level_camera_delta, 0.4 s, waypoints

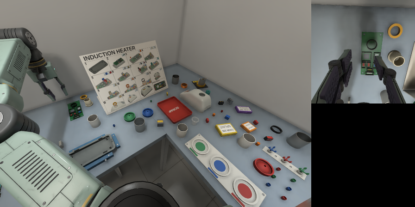R -481 362 456, 0 100 0, 81 0 58, 44. Base. Camera 467, 0 68 73, 100 0 0

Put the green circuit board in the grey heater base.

R516524522500503500500 B500500500
